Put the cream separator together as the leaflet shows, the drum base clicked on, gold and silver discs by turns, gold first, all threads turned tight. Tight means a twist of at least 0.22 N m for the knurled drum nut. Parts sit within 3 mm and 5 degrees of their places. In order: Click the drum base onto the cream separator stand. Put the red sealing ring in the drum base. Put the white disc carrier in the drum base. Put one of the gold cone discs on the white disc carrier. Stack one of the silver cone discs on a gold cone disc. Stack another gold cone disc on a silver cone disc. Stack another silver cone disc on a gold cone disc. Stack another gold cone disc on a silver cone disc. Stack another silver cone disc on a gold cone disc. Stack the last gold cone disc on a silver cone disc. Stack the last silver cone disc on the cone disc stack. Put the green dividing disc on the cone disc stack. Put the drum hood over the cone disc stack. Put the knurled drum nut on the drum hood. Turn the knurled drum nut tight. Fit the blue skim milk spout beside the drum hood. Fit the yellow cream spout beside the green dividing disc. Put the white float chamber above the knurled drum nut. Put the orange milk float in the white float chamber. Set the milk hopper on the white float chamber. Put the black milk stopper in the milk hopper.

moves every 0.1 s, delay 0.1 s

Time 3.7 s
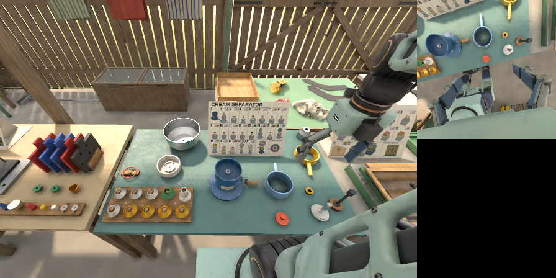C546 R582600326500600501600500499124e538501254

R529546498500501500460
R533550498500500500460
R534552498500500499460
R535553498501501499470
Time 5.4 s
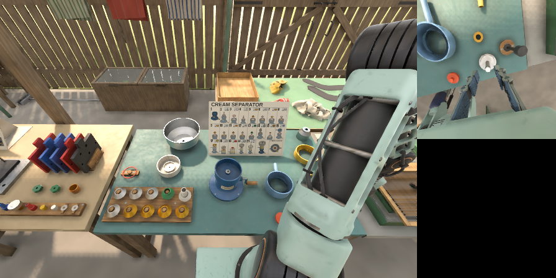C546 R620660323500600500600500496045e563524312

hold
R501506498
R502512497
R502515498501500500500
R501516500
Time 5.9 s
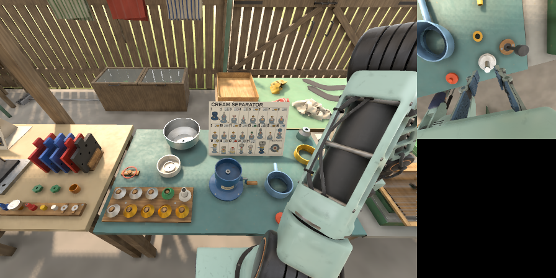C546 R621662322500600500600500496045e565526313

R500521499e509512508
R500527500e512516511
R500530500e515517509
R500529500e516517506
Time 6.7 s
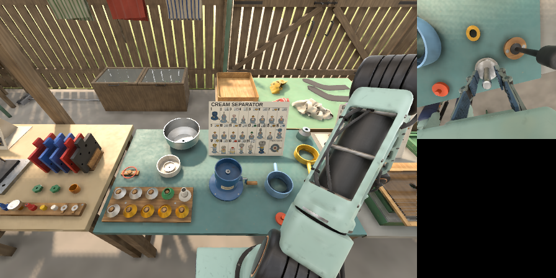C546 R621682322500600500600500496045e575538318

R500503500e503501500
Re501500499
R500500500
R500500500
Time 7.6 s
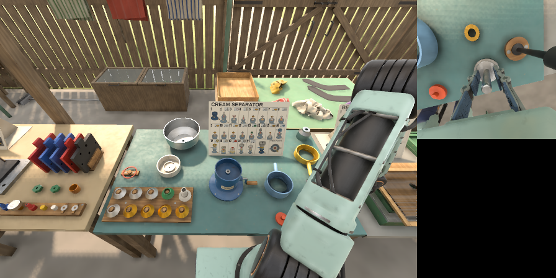C546 R621685322500600500600500496033e577539318

hold
hold
R500498500
R500489500
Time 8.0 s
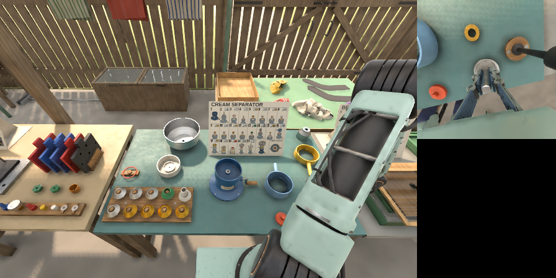C546 R621685322500600500600500496017e577539318

R499478500
R491466503
R481459507
R464463513499500500500
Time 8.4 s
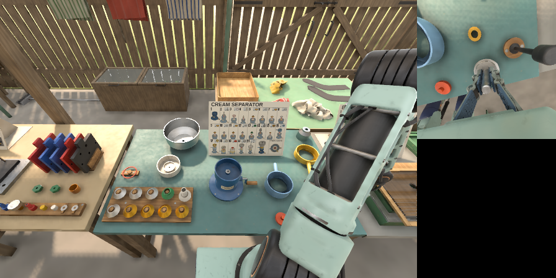C546 R620676322501600501600500496017e571533316

R451471517
R443478519
R442481519e452482494
R441482520
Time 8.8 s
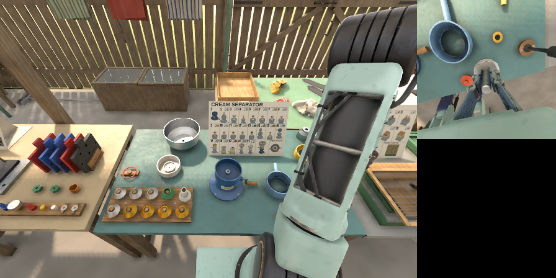C546 R601663329501600500600499496017e552521313

R441482521
R441482520
R442481520
R442482520
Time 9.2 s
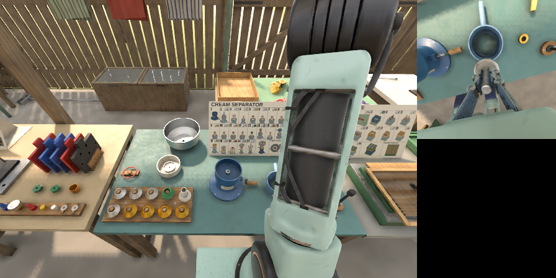C546 R575655338501600500600499496017e532514308

R442483520e467493482
R442485521e468496484
R441488521
R442492521
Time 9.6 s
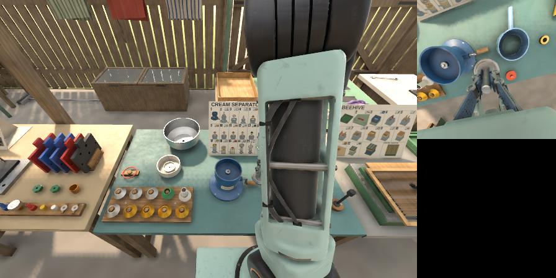C546 R550648348501600500600499496017e518511300

R446496519
R455498515
R465499512
R480499507
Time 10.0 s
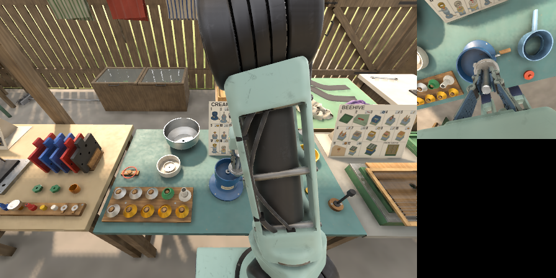C546 R527646356501600500600499496017e508512298

R490499503
R496499502
hold
R500500500
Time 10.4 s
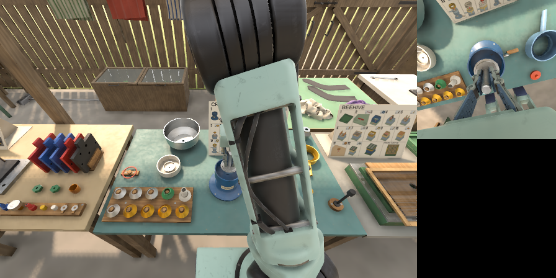C546 R521645358500600501600500496017e505513298

hold
hold
R499499500
hold
hold
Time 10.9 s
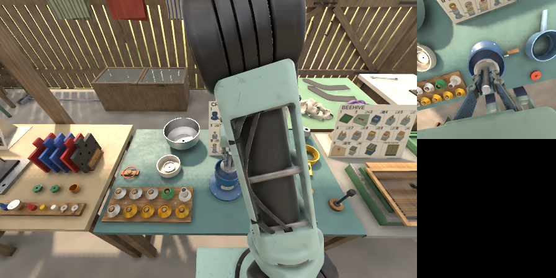C546 R520645358500600501600500496017e505513298

hold
R501505501
R500511501
R500513501
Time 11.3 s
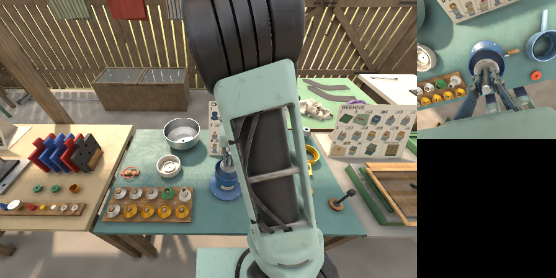C546 R520646358500600501600500496017e505513299

R500513500
R500510500
R500508500
R500506500
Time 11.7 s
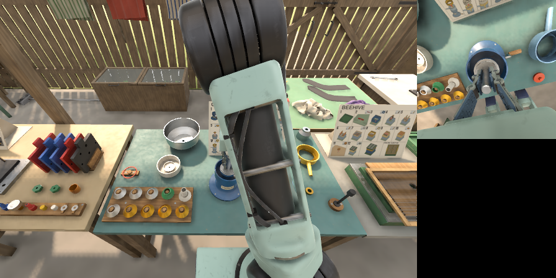C546 R520652358500600500600500496017e504516303

R500504500
hold
hold
R499502500
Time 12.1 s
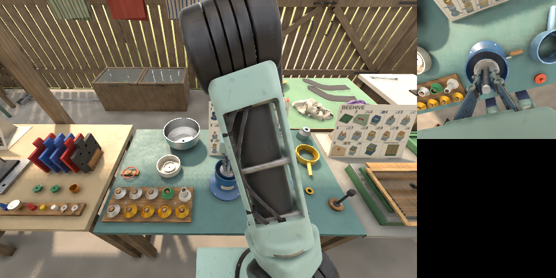C546 R521654358500600501600500496017e504517304

R499504500
R499506500
R500508500
R499510500
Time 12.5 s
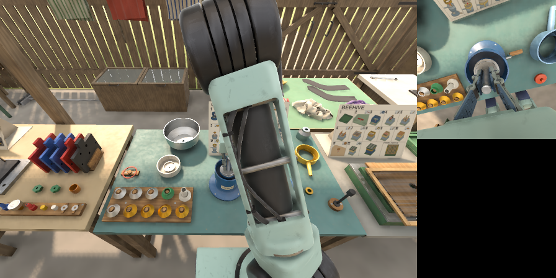C546 R520654359500600501600500496017e504517305

R499511500e494506506
hold
hold
hold
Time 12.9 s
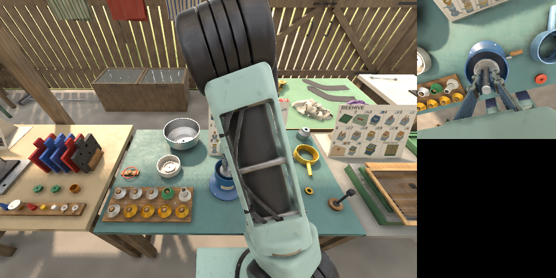C546 R521655359500600501600500496017e503518305

R499504500
R499500500
R499499500
R499498500
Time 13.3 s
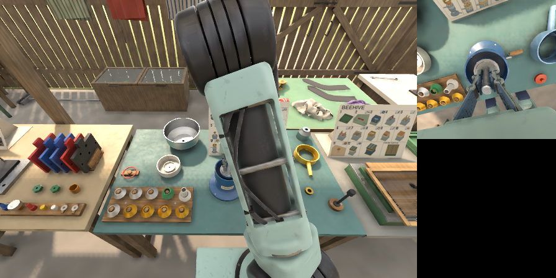C546 R521655358500600501600500496017e503517304

hold
hold
R500499500500500500500
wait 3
R500499500500500500540
R499499500500500500540
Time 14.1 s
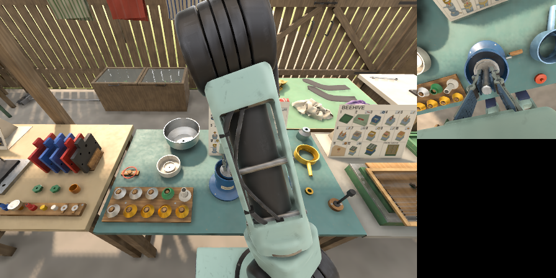C546 R521655358500600501600500496017e503517304

R499498500500499500540
R500499500500499500540
R501500500500500500535
hold
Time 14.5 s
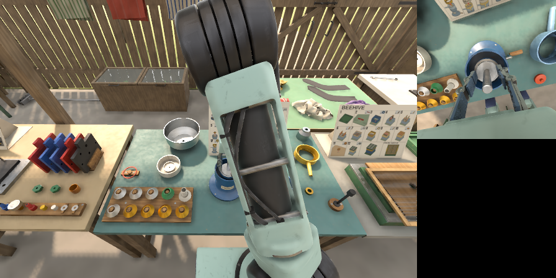C546 R520654358500600501600500496063e503517304

hold
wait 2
R500499500
R500495500
R499487500
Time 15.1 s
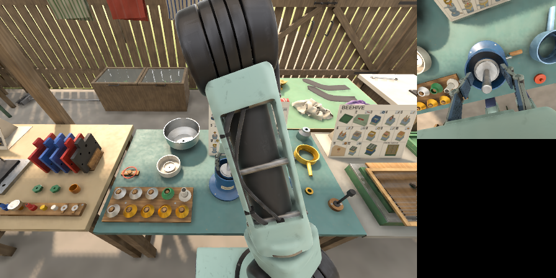C546 R521654358500600501600500496077e503517304

R499476500
R499463500
R493456501500498500500
R478457503500494500500
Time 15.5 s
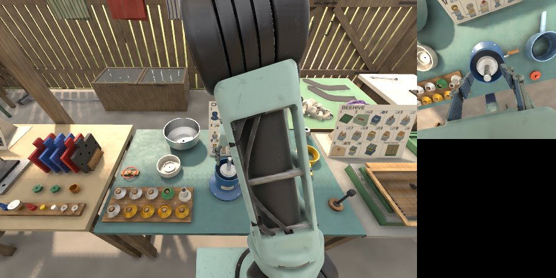C546 R520641358500600501600500497076e505512297

R462470505500490499500
R449490506501487499500e484503492
R442509507501485500500
R441521508501485500500
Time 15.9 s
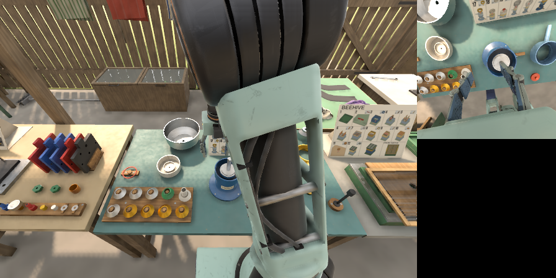C546 R502632361500600503599500512076e504509288

R444525507501486501500
R445525506501486501500
R445525507502485501500
R444527507502485502500e472522511
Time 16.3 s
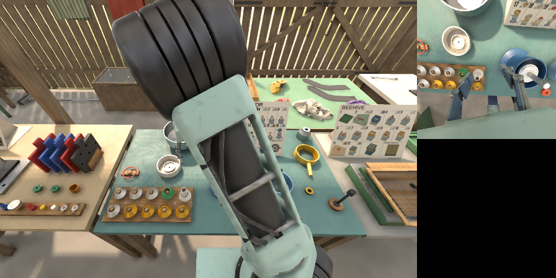C546 R478642364500600504594499534076e492516293

R445526507502486502500
R445526507502486502500
R445526507501486502500
R445526507501486502500
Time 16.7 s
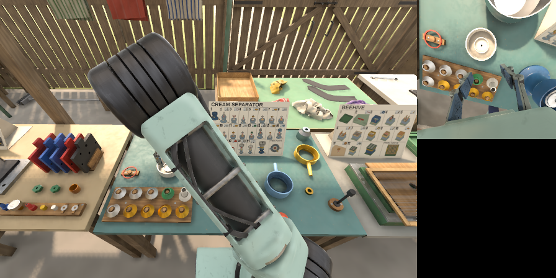C546 R454653367498600505585499553076e480527298

R445526507502486502500
R444526507502486502500
R444526508502485502500
R445526508501485502500e479542510
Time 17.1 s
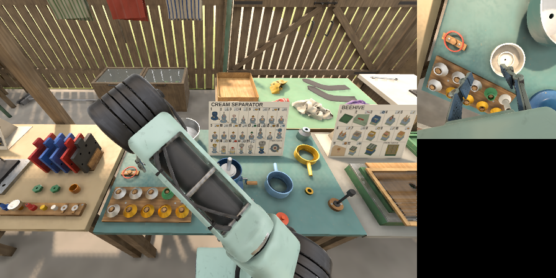C546 R430664370495600506572499570076e470541304

R446526508501486502500
R448525507502487502500
R452522506502488503500
R462518505501490502500
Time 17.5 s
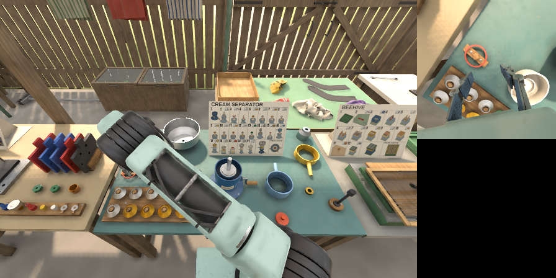C546 R407675373493600506556499583076e461561309

R474513505501493502500
R485508504501496502500
R493503502
R496501501500499501500
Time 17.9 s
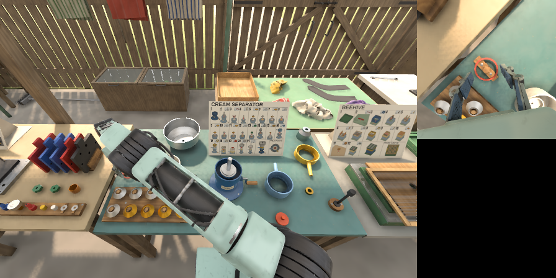C546 R397680375491599506548499588076e459576312

hold
hold
hold
hold
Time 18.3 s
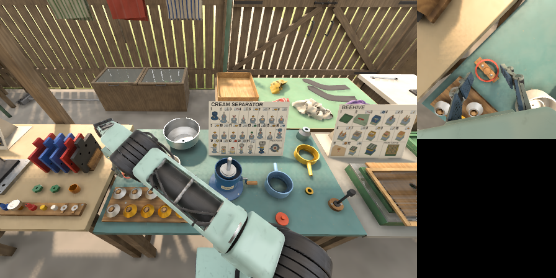C546 R396680375490599506547500588076e459577312

R501506499500500500512
R502511499
R502513499
R501510500
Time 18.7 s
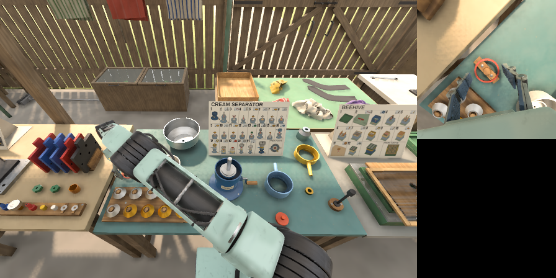C546 R397683375490599506547500588088e459578312

R500508500
R500507500
R500505500
hold
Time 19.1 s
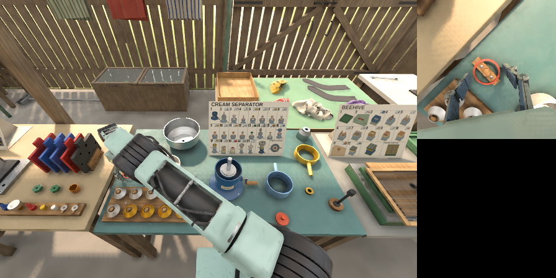C546 R397686375490599506547500588088e459581313

hold
hold
R500500500500500500478
hold
hold
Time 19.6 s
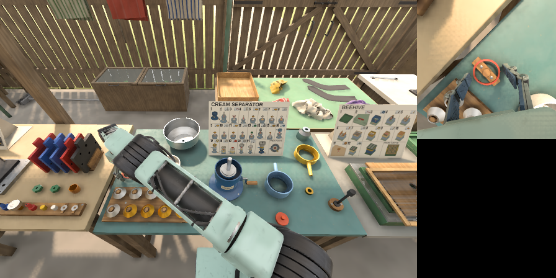C546 R397687375490599506547500588085e459581313

hold
hold
hold
R500494500500500500495
R500484500
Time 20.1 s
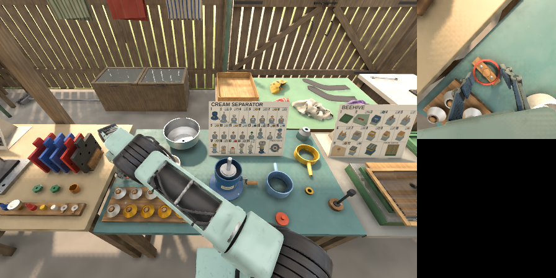C546 R397687375490599506547500588071e459581313

R504473499
R511463498
R525460496
R541465494e514443488
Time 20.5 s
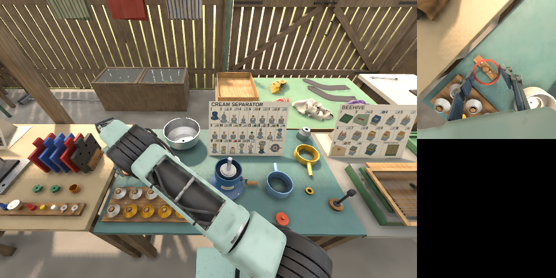C546 R399676374490599506547499588071e460570311

R553472494e519444488
R557477493
R558479493
R559479493
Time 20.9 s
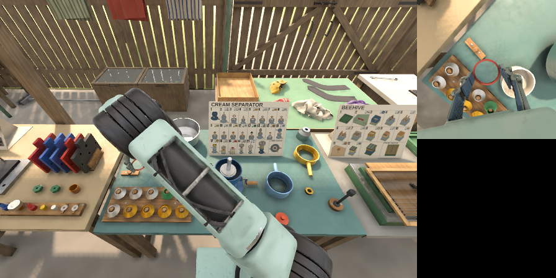C546 R419663372489599506547499588071e468546307

R559479493
R559480493
R559480493
R558480493e530473489
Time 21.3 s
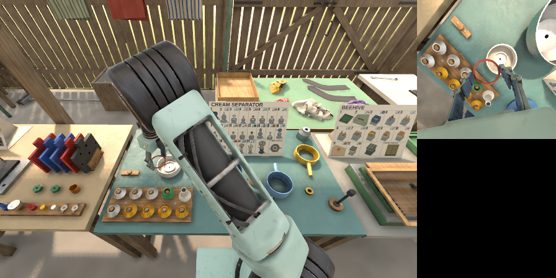C546 R445654368489599507548499588071e483528304

R558479493
R557479493
R559479494
R559480494
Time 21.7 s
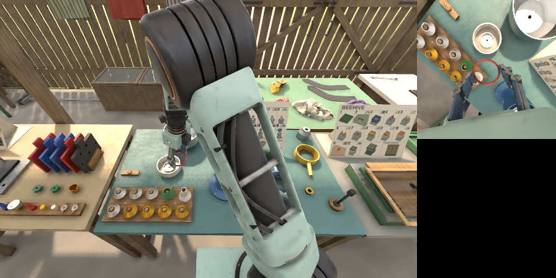C546 R470645365490599507548499588071e497516299

R558480493
R558480493
R557482494
R556486494
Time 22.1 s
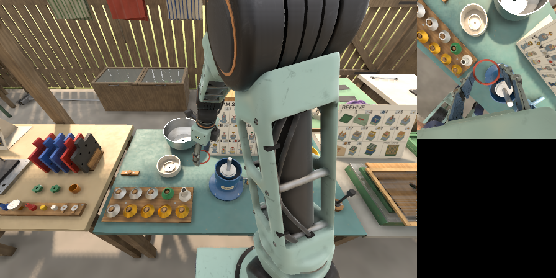C546 R495636361490599506548499588071e512508292

R549491495
R540495496
R527499497
R515500499
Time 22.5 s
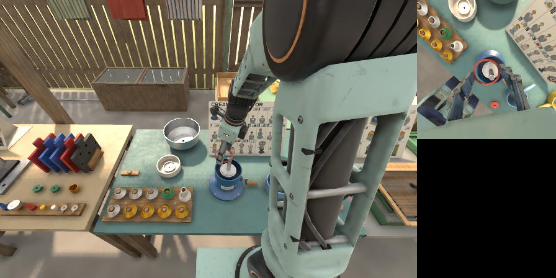C546 R516632358490599506547499588071e521505288

R507500500
R503500500
hold
hold
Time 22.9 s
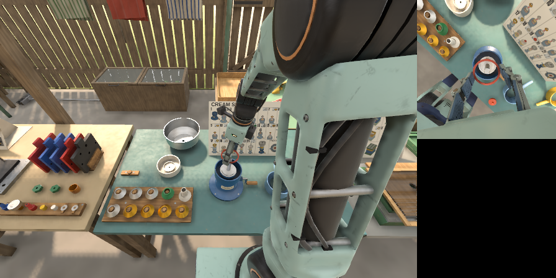C546 R521632358491599506548499588071e522505288

hold
hold
R501515500e493504510
R501531499e489509521
R501539500
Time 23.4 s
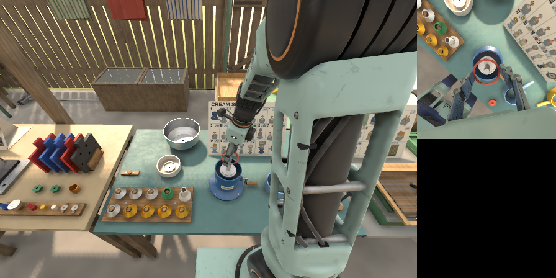C546 R521636358491599506548500588071e521506290

R501536500
R501531499
R500525499
R500518500
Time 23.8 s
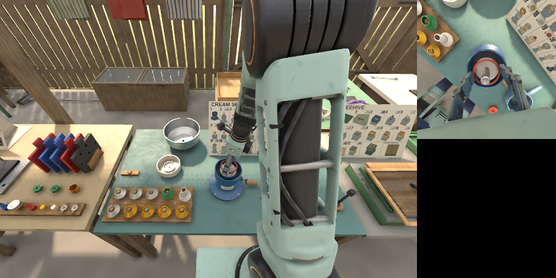C546 R521651358491599505547500588071e518511301

R500513500
R500508500
R500504500
R500502501
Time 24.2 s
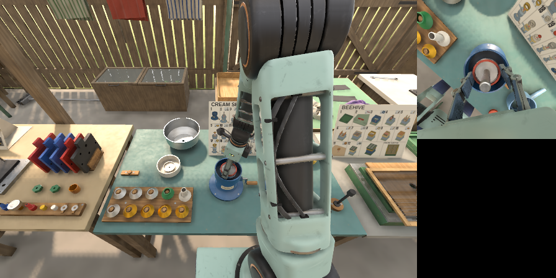C546 R521656358491599506548499588070e518514305

hold
hold
R500500500
R500498500
hold
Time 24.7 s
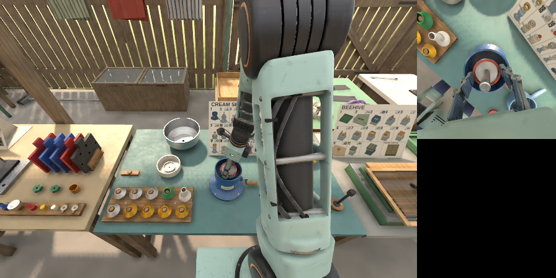C546 R521656358491599506548499588070e519514305

R500498501
R500499501
R500500501
R500501501
R500502501
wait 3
R500500500
R500499500
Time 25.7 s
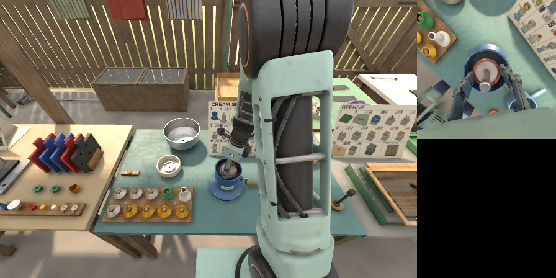C546 R521656358491599506548499588070e518514306

hold
R500499501
hold
R500500501
R500501501
R500502501
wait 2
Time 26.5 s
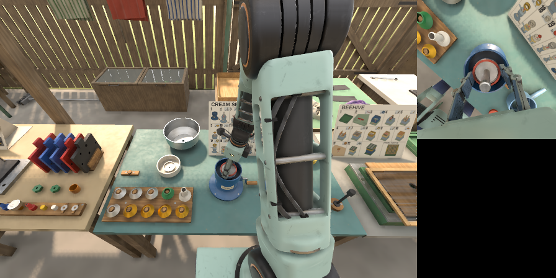C546 R521656358491599506548499588070e519514306

hold
R500500500
R500499500
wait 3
R501500501
R501501501
R501502501
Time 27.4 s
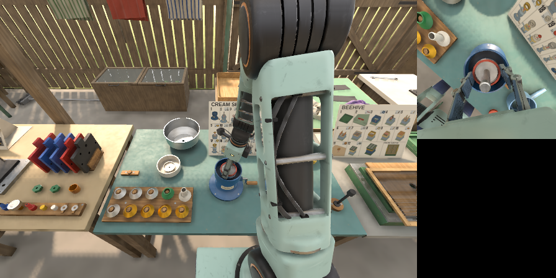C546 R521656358491599506548499588070e519514306

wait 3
R500500500
R500497500
R500496500
R499495500
